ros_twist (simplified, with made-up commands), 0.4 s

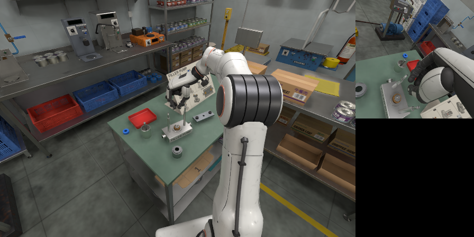R 666 -5 238, 1 5 -100, 42 91 5, 4, tips 22 55 175, 33 80 177, 9 80 176, -14 58 92, -30 56 83. Base. Head -13 42. Camera 23 138 743, 72 -16 -67, -22 -98 0

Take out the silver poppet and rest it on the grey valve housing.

twist: {linear: {x: 0.042, y: -0.010, z: -0.196}, angular: {x: 0.01, y: 0.00, z: 0.01}}
gripper: {position: 0.012}
thumb: {thumb_x: -0.002, thumb_y: -0.013, thumb_z: 0.005}
index: {index_x: 0.002, index_y: 0.008, index_z: 0.004}
middle: {middle_x: 0.001, middle_y: 0.008, middle_z: 0.005}
ring: {ring_x: 0.001, ring_y: 0.000, ring_z: 0.004}
little: {little_x: 0.000, little_y: -0.003, little_z: 0.004}
cmd_vel: {linear: {x: 0.000, y: 0.000}, angular: {z: 0.000}}
head: {pan: 0.00, tilt: 0.00}
